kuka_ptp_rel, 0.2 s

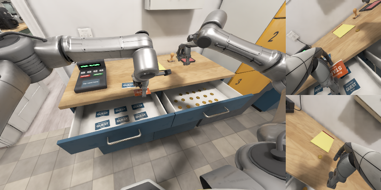R joints 53 82 -32 116 73 -79 45, 635 -407 276, 0 0 -100, 100 1 0, 25, tips 15 21 122, 17 77 123, 7 47 81, -11 43 72. L joints 101 23 -73 97 -116 93 -85, 533 -133 200, 2 -1 -100, -100 -1 -2, 29, tips 14 -19 123, 17 -80 124, 7 -48 68, -11 -47 60. Torso joints 595. Camera 135 -25 553, 70 -20 -68, -27 -96 0

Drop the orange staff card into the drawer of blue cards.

R: PTP_REL {A1 1.48, A2 -4.46, A3 -2.53, A4 -2.84, A5 -3.54, A6 -0.28, A7 0.18}
R: GRIP(24.8)
R: SET_thumb({thumb_x -0.1, thumb_y 2.1, thumb_z -0.1})
R: SET_index({index_x 0.1, index_y 1.8, index_z -0.1})
L: PTP_REL {A1 -2.57, A2 -0.02, A3 -1.65, A4 5.78, A5 -2.44, A6 1.06, A7 5.15}
L: GRIP(13.4)
